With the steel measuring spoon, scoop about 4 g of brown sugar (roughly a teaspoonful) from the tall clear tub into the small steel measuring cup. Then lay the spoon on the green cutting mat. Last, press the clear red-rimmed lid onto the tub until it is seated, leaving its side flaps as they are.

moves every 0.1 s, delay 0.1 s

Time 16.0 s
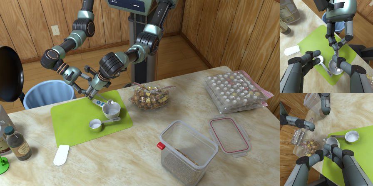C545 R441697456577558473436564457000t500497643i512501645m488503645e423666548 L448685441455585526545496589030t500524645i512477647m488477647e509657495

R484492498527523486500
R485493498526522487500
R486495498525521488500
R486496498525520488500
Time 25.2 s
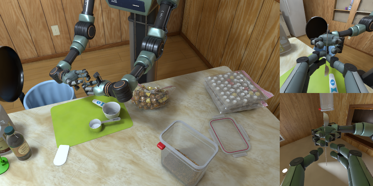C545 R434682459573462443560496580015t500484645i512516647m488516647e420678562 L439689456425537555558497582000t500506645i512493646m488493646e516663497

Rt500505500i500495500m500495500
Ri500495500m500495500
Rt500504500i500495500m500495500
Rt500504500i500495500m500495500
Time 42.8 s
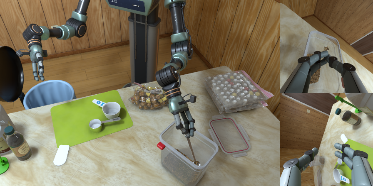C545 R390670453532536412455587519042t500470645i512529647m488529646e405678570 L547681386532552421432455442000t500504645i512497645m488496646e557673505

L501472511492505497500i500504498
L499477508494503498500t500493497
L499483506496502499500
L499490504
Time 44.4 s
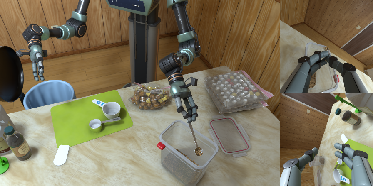C545 R390670453532536412455587519042t500470645i512529647m488529646e405678570 L547669391527539412425452455000t500504645i512497645m488496646e565674510

L482492516494511498500
L474493520494514499500
L467496522495516499500
L463499522497516499500
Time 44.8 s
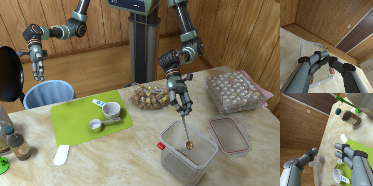C545 R390670453532536412455587519042t500470645i512529647m488529646e405678570 L539666397515532407418451470000t500504645i512497645m488496646e570675515

L459504522498517500500
L458508523499518500500
L460512524500517500500t500492496i500505498
L462515525501517500500t500489495i500507497m500510495
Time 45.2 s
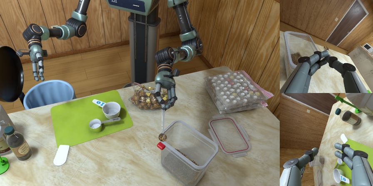C545 R390670453532536412455587519042t500470645i512529647m488529646e405678570 L520669407490529405413451494000t500504645i512497645m488496646e569681524

L463518526501517500500t500487493i500508496m500512494
L463519527501516500500t500490495i500506497m500511495
L465521527502515500500t500492496i500505498m500510496
L466521526502515499500t500494497i500504498m500508496
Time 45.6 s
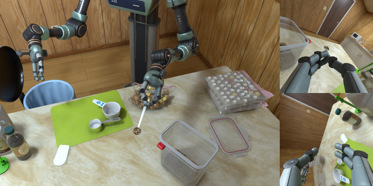C545 R390670453532536412455587519042t500470645i512529647m488529646e405678570 L506676416471531409414451511000t500503645i512497645m488496646e566684531

L466523528502515499500t500491495i500505497m500510495
L467524529502515499500t500492496i500505498m500509496
L469524528501514499500t500490495i500506497m500511495
L470523527501513499500t500492496i500505498m500509496
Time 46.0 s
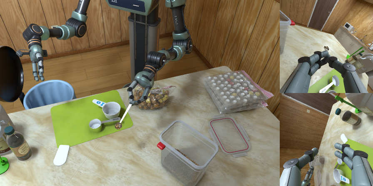C545 R390670453532536412455587519042t500470645i512529647m488529646e405678570 L490687429451534419417452529000t500503645i512497645m488496646e557689542

L471523528501513499500t500493497i500504498m500508496
L471524528502513499500
L472524527502513498500
L475522523503511497500t500492496i500505498m500509496
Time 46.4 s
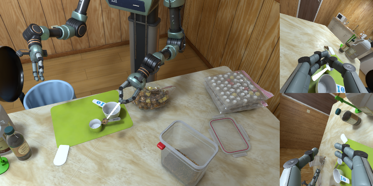C545 R390670453532536412455587519042t500470645i512529647m488529646e405678570 L477697440439536430423452542000t500504645i512497645m488496646e549692550

L477522519504510495500t500493496i500504498m500508496
L480519514506508494500
L485516508506505493500
L491512504506503493500
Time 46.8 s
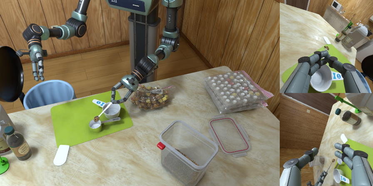C545 R390670453532536412455587519042t500470645i512529647m488529646e405678570 L468706447433545441426455549000t500504645i512497645m488496646e541692552

L495508501505502494500
L498503499504501496500
L499501500
hold
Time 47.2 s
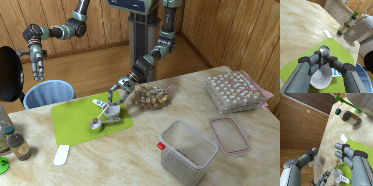C545 R390670453532536412455587519042t500470645i512529647m488529646e405678570 L465710447436554446423457548000t500504645i512497645m488496646e537692549

hold
hold
L501499500
hold
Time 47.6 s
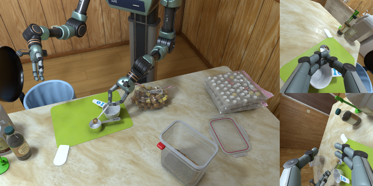C545 R390670453532536412455587519042t500470645i512529647m488529646e405678570 L465710447436554446423457548000t500504645i512497645m488496646e537692550

hold
hold
hold
hold
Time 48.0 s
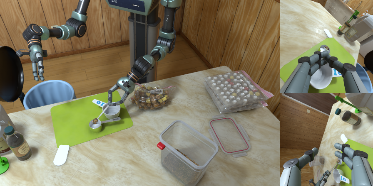C545 R390670453532536412455587519042t500470645i512529647m488529646e405678570 L465710447436554446423457548000t500504645i512497645m488496646e537692549

hold
L500499501495504495500
L499498501489510490500
L498497501483518484500
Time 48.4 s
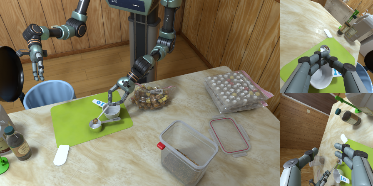C545 R390670453532536412455587519042t500470645i512529647m488529646e405678570 L465710447436555446423463552000t500504645i512497645m488496646e537692549

L497497500477524479500
L497497500474527476500
L497496501473529475500t500492496i500505498m500509496
L497496502473529475500t500489495i500506497m500510495
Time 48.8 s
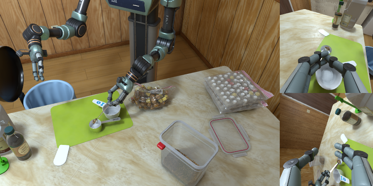C545 R390670453532536412455587519042t500470645i512529647m488529646e405678570 L464709447435557450442506581000t500504645i512497645m488496646e536692546

L498497502473529475500t500487493i500508496m500512494
L498498502472530476500t500486492i500509495m500513493
L499499503472530477500t500484491i500511494m500515492
L500500503471532476500t500486492i500509496m500512494
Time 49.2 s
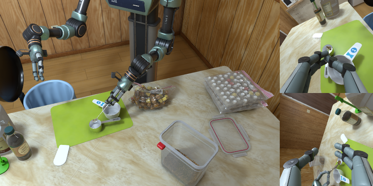C545 R390670453532536412455587519042t500470645i512529647m488529646e405678570 L463708448436561454489552585000t500503644i512498645m488497646e534692544

L500500503470532476500t500484491i500510495m500514493
L501501503470531477500t500483489i500512494m500515492
L501501503471531477500
L501500502473530478500t500483490
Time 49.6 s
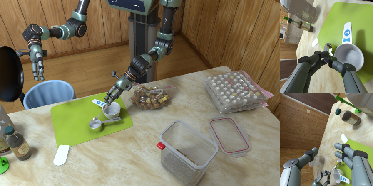C545 R390670453532536412455587519042t500470645i512529647m488529646e405678570 L463709449437564456543576549000t500502644i512498645m488497646e534692544

L501500502475527480500
L501500502481519485500
L501500502489511491500t500486492i500509495m500514493
L501499501496505496500t500487493i500508496m500512494
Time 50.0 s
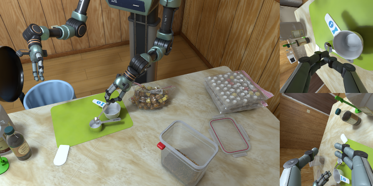C545 R390670453532536412455587519042t500470645i512529647m488529646e405678570 L463710449439566457571570507000t500502643i512498645m488497646e532691544

Lt500493497i500503499m500507497
Lt500494497
hold
Lt500494497i500503498m500506497
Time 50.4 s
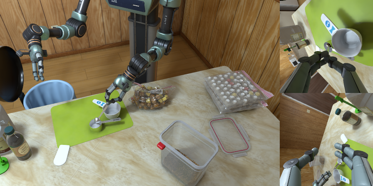C545 R390670453532536412455587519042t500470645i512529647m488529646e405678570 L463710449439567457573569504000t500503644i512497645m488496646e532691544

hold
hold
Lt500493497m500508497
L500499501499500500500
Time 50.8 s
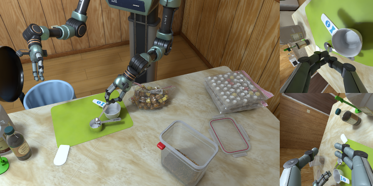C545 R390670453532536412455587519042t500470645i512529647m488529646e405678570 L463710449439567457572569504000t500503644i512497645m488496646e532691544

hold
hold
L501499501t500495497i500503499m500506497
hold
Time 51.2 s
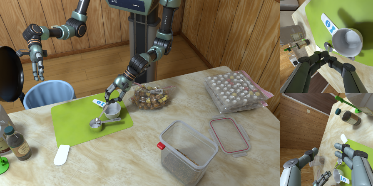C545 R390670453532536412455587519042t500470645i512529647m488529646e405678570 L463710449439566457573569503000t500503644i512497645m488496647e532691544

hold
Lt500493497i500504499m500507497
hold
hold
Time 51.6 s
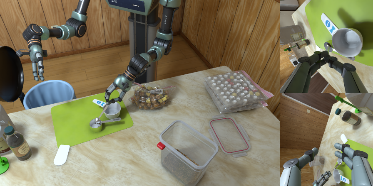C545 R390670453532536412455587519042t500470645i512529647m488529646e405678570 L463710449439566457573569504000t500503644i512497645m488496647e532691544

Lt500495498i500503499m500506498
hold
hold
Lt500497499i500501500m500504498
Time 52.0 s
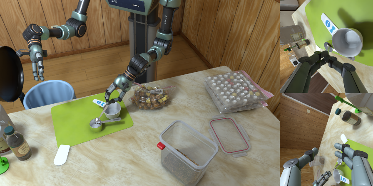C545 R390670453532536412455587519042t500470645i512529647m488529646e405678570 L463710449439566457573569504000t500503645i512497646m488496647e532691544

hold
Lt500492496i500505498m500509496
hold
hold
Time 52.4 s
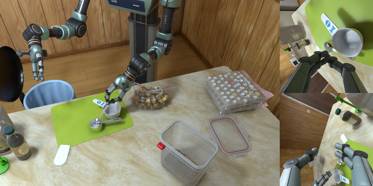C545 R390670453532536412455587519042t500470645i512529647m488529646e405678570 L463710449439566457573569504000t500503645i512497646m488496647e532691544

hold
hold
hold
hold
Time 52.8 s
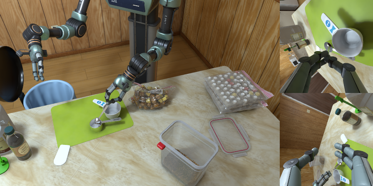C545 R390670453532536412455587519042t500470645i512529647m488529646e405678570 L463710449439566457573569504000t500503645i512497646m488496647e532691544

hold
hold
hold
hold
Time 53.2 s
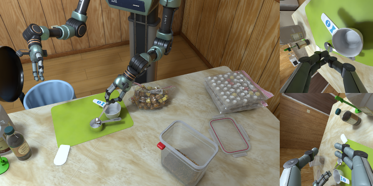C545 R390670453532536412455587519042t500470645i512529647m488529646e405678570 L463710449439566457573569504000t500503645i512497646m488496647e532691544

hold
hold
L500498498
L499497496
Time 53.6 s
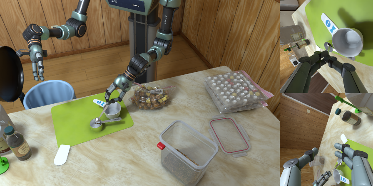C545 R390670453532536412455587519042t500470645i512529647m488529646e405678570 L463710449439566457573569504000t500503645i512497646m488496647e532691544

L498495493t500498499i500500499m500503498
L498493491
L498489492
L499487495t500491496i500506498m500509496
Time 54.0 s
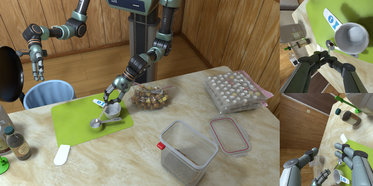C545 R390670453532536412455587519042t500470645i512529647m488529646e405678570 L462707446439567457573569504000t500503645i512496645m488495647e531691540

L500487496
L500490498
L500494500
hold
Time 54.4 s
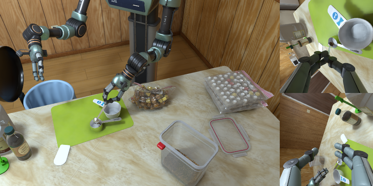C545 R390670453532536412455587519042t500470645i512529647m488529646e405678570 L462703444439567457573569504000t500502645i512497646m488495647e530690537

hold
hold
L501502504493503500500
L501506508485506499500
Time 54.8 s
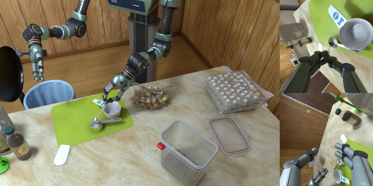C545 R390670453532536412455587519042t500470645i512529647m488529646e405678570 L462704445438565455573569500000t500502645i512497646m488495647e531690539

L502511513478509499500
L502513514473511498500
L503515513471511498500
L504515510473510499500
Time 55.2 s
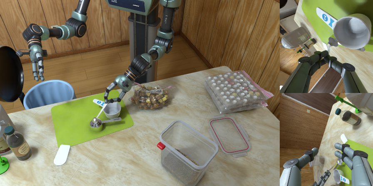C545 R390670453532536412455587519042t500470645i512529647m488529646e405678570 L462709449433549444572561466000t500502645i512497646m488495647e536692553

L504511506482507499500
L502505503490504499500
hold
hold
